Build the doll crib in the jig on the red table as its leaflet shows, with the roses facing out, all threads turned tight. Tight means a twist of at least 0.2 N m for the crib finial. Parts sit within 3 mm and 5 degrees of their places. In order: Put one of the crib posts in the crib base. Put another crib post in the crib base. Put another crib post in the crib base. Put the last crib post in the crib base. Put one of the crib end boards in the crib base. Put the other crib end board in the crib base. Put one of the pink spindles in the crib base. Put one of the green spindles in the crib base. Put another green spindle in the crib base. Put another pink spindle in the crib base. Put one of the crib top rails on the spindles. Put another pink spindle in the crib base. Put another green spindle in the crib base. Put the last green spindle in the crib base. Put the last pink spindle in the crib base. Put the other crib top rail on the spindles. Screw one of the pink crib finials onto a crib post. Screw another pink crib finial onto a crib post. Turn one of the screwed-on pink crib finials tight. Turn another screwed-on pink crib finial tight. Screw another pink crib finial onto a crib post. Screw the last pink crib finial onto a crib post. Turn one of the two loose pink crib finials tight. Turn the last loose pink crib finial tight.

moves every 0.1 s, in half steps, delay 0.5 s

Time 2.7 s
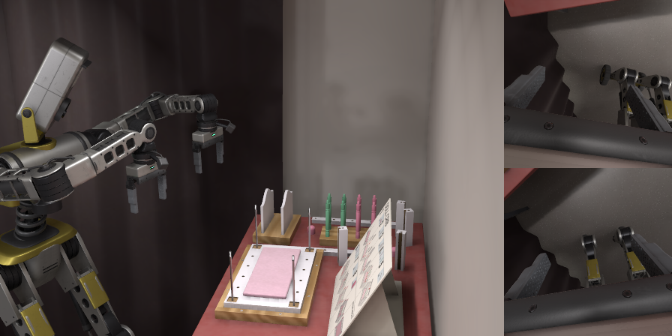C519 R418674676500600500446500416110e369636625 L454677763500600500447500415110e406635815

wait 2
L500502500
L498504501498500501500
L500506503497500503500e498510504
L500508503496500501500e497514505
L498510501494500502500e498516504
L497512500493500504500e498518504
L499514498493500504500e500520503
L499516493493502504500e504528502
L498518488491504505500e509530498
L499518483491506505500e510532497
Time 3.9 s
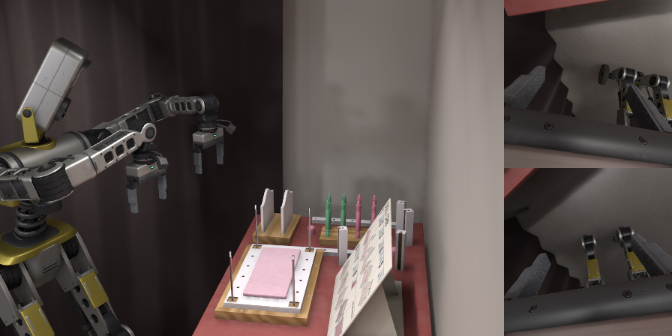C519 R418674676500600500447500415110e369637625 L454678763499600497447497416110e406638816

L498518478491508505500
L498518473491510505500e514534491
Re498498501 L499516467491512505500e520530486
L499514462493514504500e524528482
L501508455493518501500e529524476
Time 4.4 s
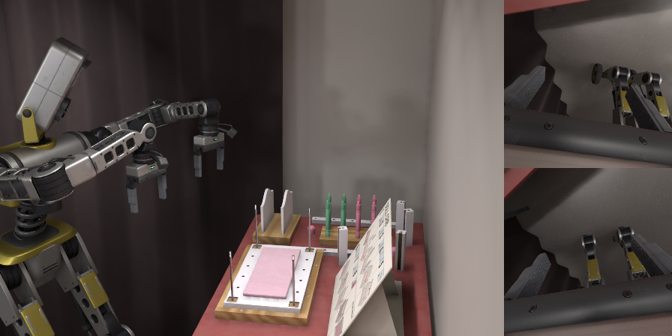C519 R418674676500600500447500415110e369637625 L454682761494599490445488417110e407646816

L500506450496520501500e532518473
L500502450497520500500e532512470
L500498450497520500500e529504473
L501494452499520498500e531496469
L501490455502520496500e531492466
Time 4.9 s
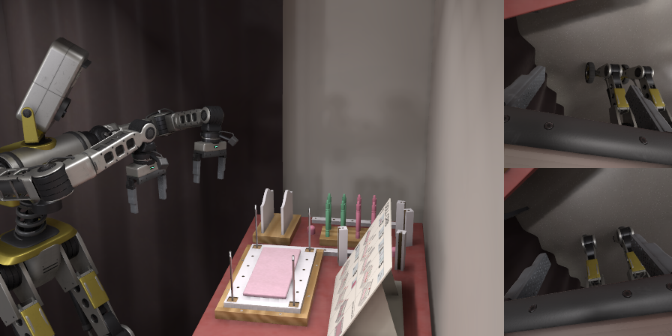C519 R418674676500600500447500415110e369636625 L454687753489598483437480425110e413653812

L501486457505520493500e528488468
L501484460504518492500e525480471
L502482465505518491500e524478469
Re500500500 L503480469508516491500e521476469
L504480473508514491500e517474473
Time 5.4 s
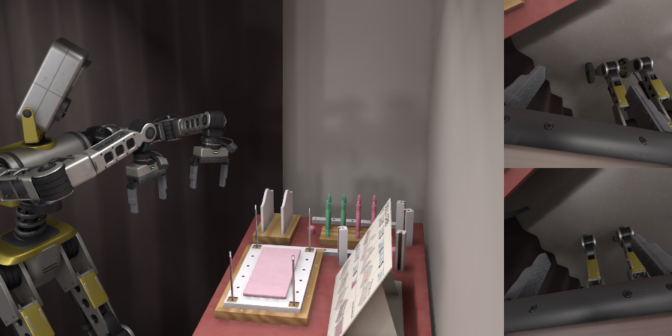C519 R418674676500600500447500416110e369636625 L454686740487598484424479438110e421654803

L505480478508512491500e514470476
L504482483508510494500e510472481
L503484487508508494500e509478482
L502486490506508492500e507480484
L502488493505506493500e504482489
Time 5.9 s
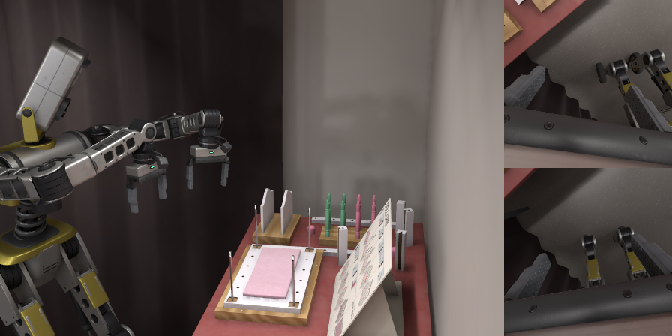C519 R418674676500600500447500416110e369636625 L454682730492599491414489451110e427648795

L503490495505504496500e502484493
L503494497
hold
L500500500
hold
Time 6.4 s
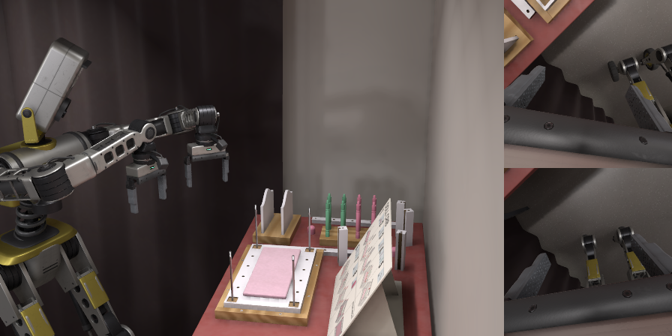C519 R418674676500600500447500416110e369636625 L455677726499600499409498458110e429642791

hold
R497500484500502500460e490488488 L510496494500500500460
R493500461500504500460e478482471 L524494485500500500460
R491500430500508500460e469492453 L541488471500500500460
R487500407500510500476e457502439 L553486463500500500465
R484500391500512500500 L548488467
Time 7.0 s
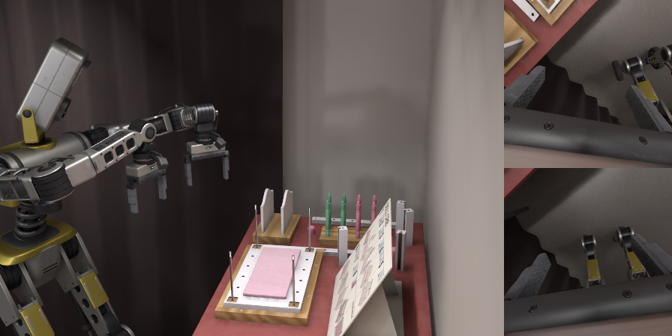C519 R418674676500600500447500415110e369636625 L456676726500600500409500459110e430641790

R482500388500512500500 L533492477
R482500388500512500500e438488445 L517494489
R483500389500512500500e440484454 L506498498
R484498388500512500500
R483500386498512501500
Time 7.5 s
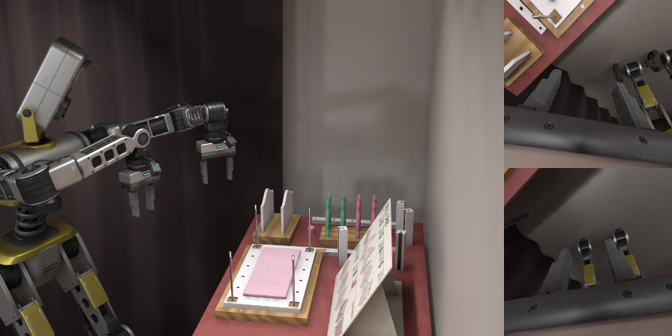C519 R415674656500600500440500420046e360635612 L466673719499600500409499459069e434638780

R483500386498512501500
R483500389500512500500
R484500388500512500500
R484500388498512501500
R484500391498512501500
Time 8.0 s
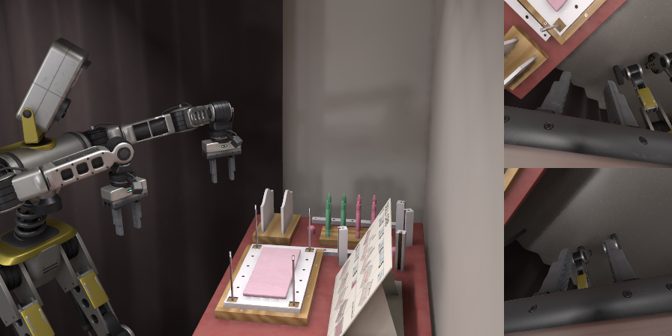C519 R410674626500600500432500427046e345634600 L468673718499600500409499459046e434638778

R484500396500512500500
R487500419500510500500
R492500450
R498500478497502500500
R499498493
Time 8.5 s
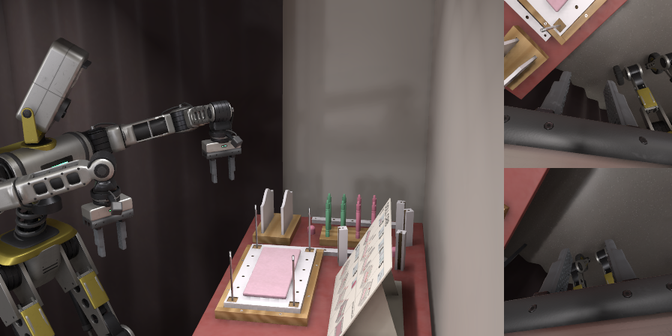C519 R406674596500600500424500435046e336636594 L468673718500600500409500459046e434638778

hold
hold
hold
B505500507
B512500518
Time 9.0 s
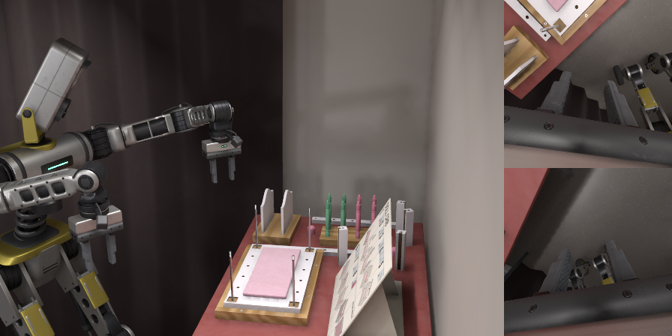C519 R404674584500600500421500438046e335636594 L468673718500600500409500459046e434638778

B522501532
R506502500 L503502500500500500500 B530501544
L503502503 B537502555
R504502502 B543502563
B548503570
L500502500 B551503575
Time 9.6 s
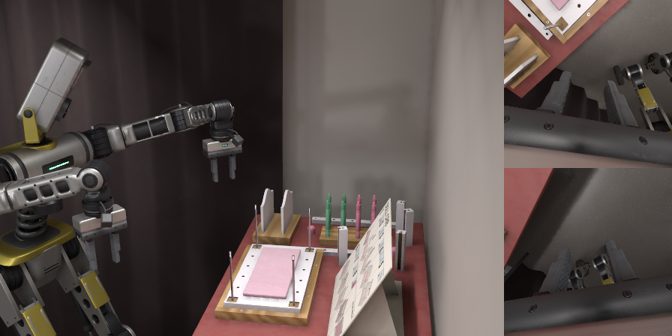C519 R411674585500600500423500436046e345636592 L471673721500600500410500456046e435638781

B552504577
B552504577
B550504574
B546503569
B541503562
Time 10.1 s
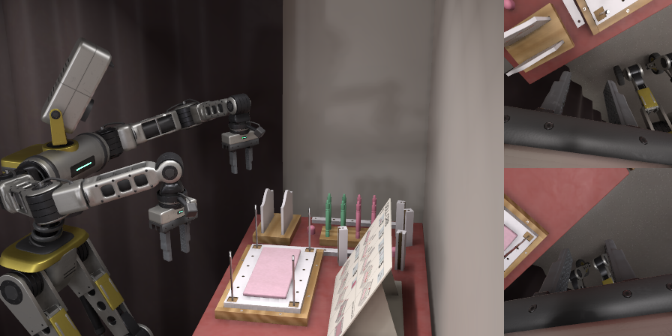C519 R459674598500600500440500420046e395636591 L486673744500600500422500437046e437638796

B535502553
B528501542
B520500530
R497498497 L500498497 B511500516
R496498495 L500498497 B507500502
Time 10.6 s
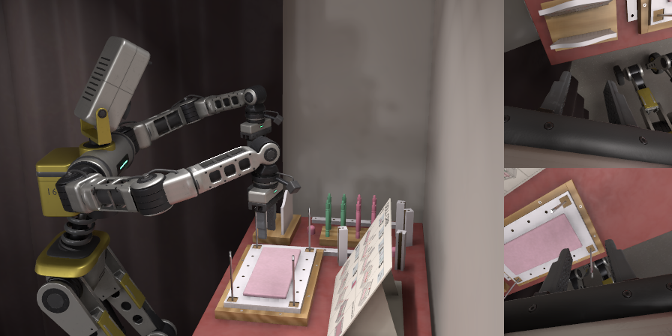C519 R509674628500600500464500407046e449636603 L496673776500600500442500418046e435638812

B515500485
B530499469
R506506498 L509504498 B544498455
L507504496 B552498449
R500502497 B551498450
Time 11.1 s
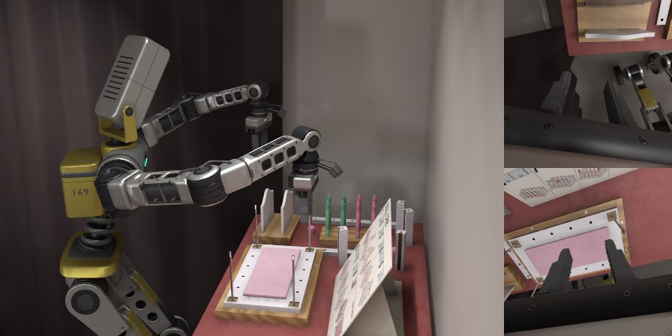C519 R528674645500600500475500403046e467636611 L497673790500600500452500412046e434638817

B543498458
B528499472
B511500487
R497496505 L494496505 B500500492
B497500484
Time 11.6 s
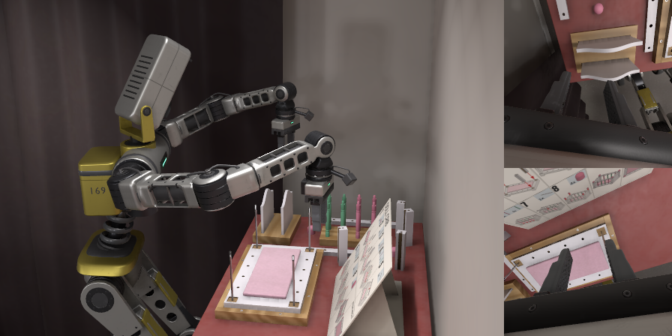C519 R538674626500600500461500408046e474636599 L529673774500600500441500420046e474638808

R500500497 B499500470
L503502495 B500500457
B500500447
R497498500 B500500438
B500500431
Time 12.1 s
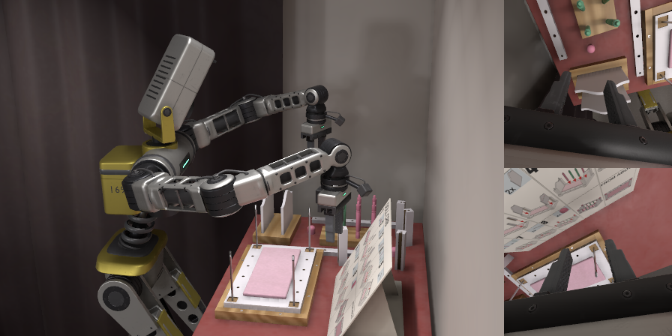C519 R541674615500600500454500411046e473636594 L544673763500600500434500425046e489638802

R499500498 L502500499500502500500 B500500426
B500500423
B500500422
L499500498 B499500423
R500500500500502500500 B499500426
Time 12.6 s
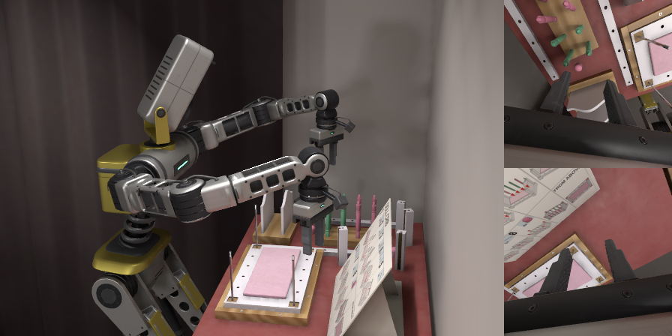C519 R523674592500600500438500421046e450636584 L553673737500600500421500438046e508638785

B500500431
L501500502 B500500438
B500500447
R501500502 B499500456
L500500503 B500500467
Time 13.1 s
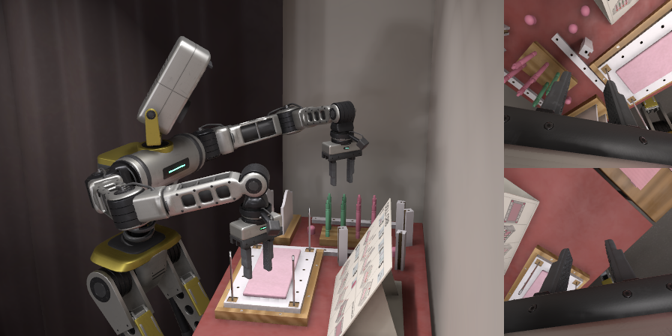C519 R488674565500600500418500442046e416636578 L558673696500600500407500464046e528638755

R503500500 B500500479
R503500500500498500500 L501500502
R504500502 L503500503500498500500
hold
hold
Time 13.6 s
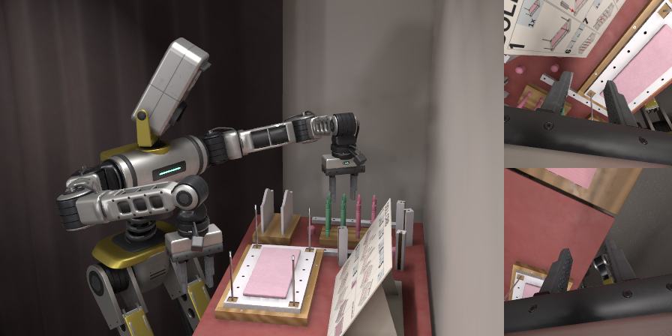C519 R459674553500600500408500461046e393637580 L554673667500600500401500484046e536638733

hold
R500500500 L509504511500506497500
L521510522502514496500
L536518540502524493500
L549526553504532492500
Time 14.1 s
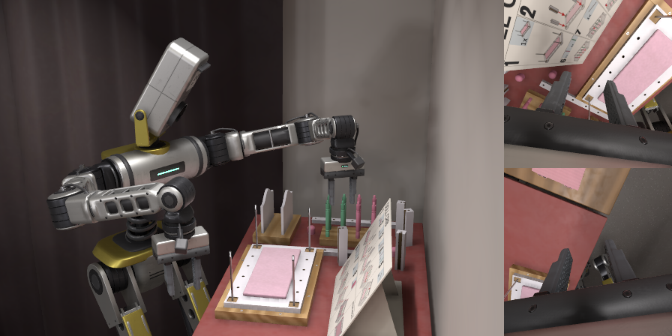C519 R456674553500600500408500462046e392637580 L554673665500600500401500485046e537638731

L556528560505536491500
L557528562505536491500
L557528562504538489500
L558528563507538489500
L558528563508538488500
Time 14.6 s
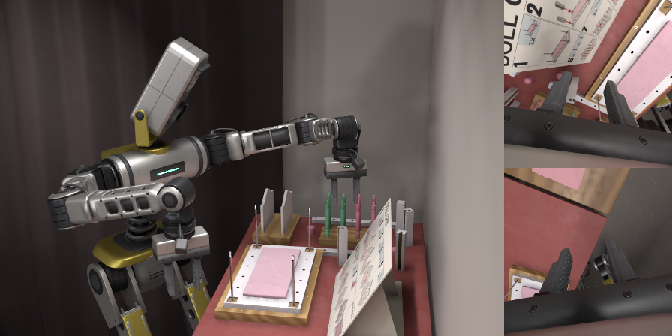C519 R456674552500600500408500462046e392637580 L559676671504600501400504498046e537641737

L558528563509538489500
L555528563509536489500
L557528562509536489500e487504534
L557528562511538491500
L557526562511538491500
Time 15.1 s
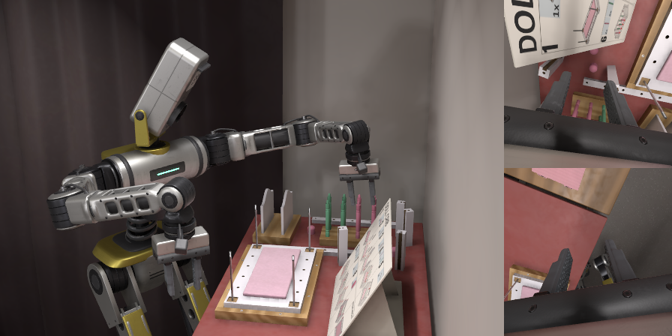C519 R456674552500600500408500462046e392636580 L575683687514599503406512532046e535645749

L557528562512536490500
L557526562512536490500
L557526562514536491500
L558526563514536491500
L557528562515536490500
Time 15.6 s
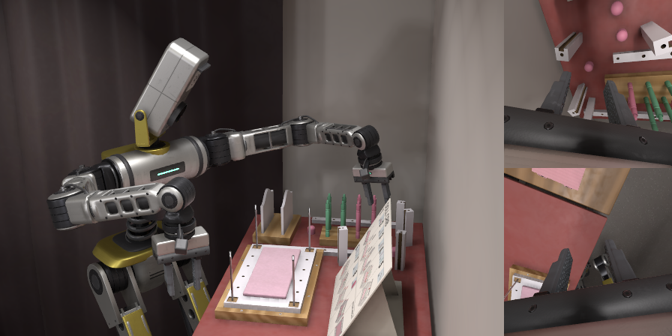C519 R456674552500600500408500462046e392637580 L590691704523597505424515563046e532647758

L557528562515536490500
L557526562516534492500
L553524560516532492500
L542520543512526493500
L526514528509516495500
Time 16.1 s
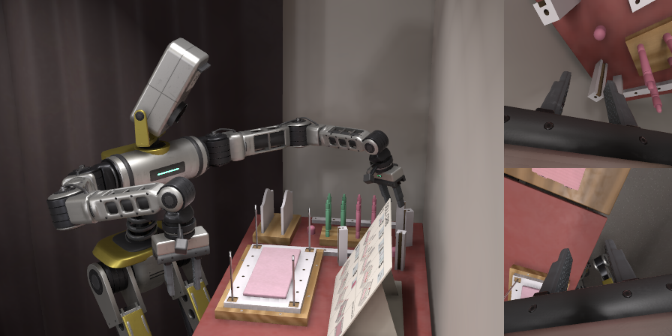C519 R456674552500600500408500462046e392637581 L605698721533594507451511586046e530649762

L513506513505508496500
hold
L500500500500500500500
hold
hold
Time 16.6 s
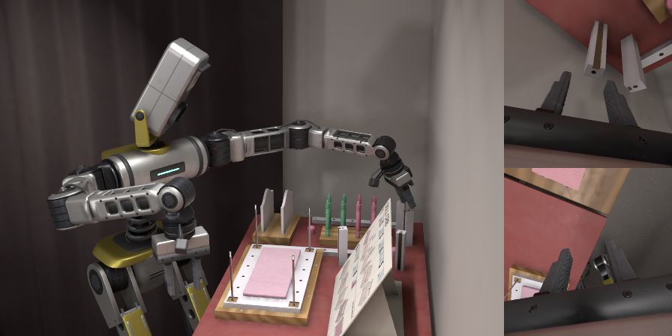C519 R456674552500600500408500462046e392637581 L618704736542590508477502597046e530651761

L503514500
L507532499
L506556500e508506488
L503570500
L500560500
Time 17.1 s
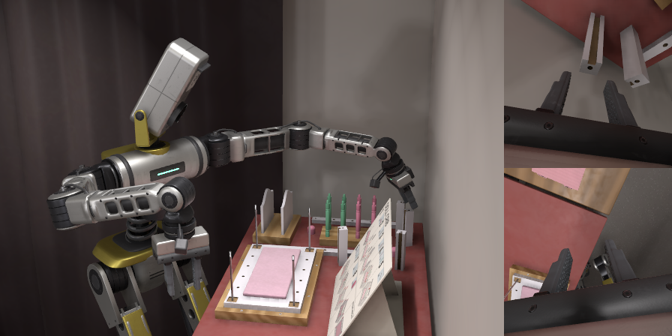C519 R456674552500600500408500462046e392637580 L619705737543590509479500598046e530651761

L500544500
L500522500
L499508498
hold
L500500500500500500460
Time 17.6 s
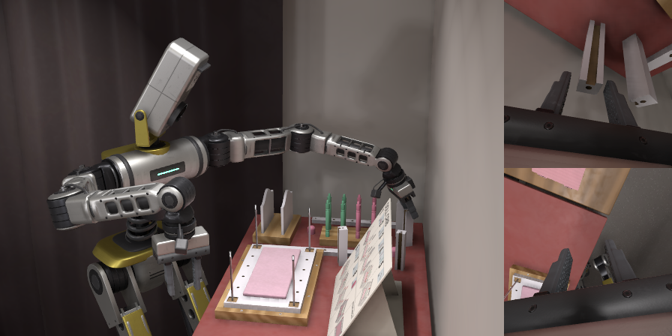C519 R456674552500600500408500462046e392637581 L620717737543590509479500598046e531653758

L500500500500500500460
L500500500500500500462
hold
L500496500
L499484498
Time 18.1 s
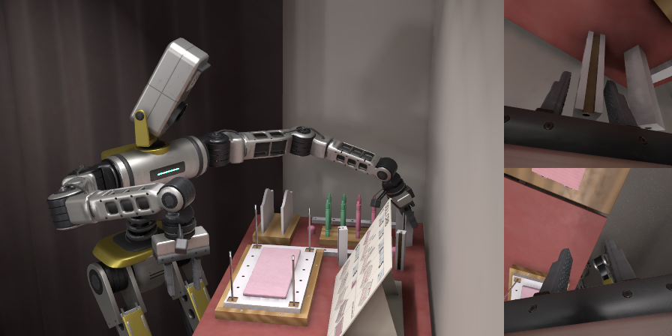C519 R456674552500600500408500462046e392637580 L620722737543590509479501598046e532654757

L496466495
L479446478500502500500
L461432460500506500500
L447432443500506500500
L439438434498506501500
L434446430500508503500
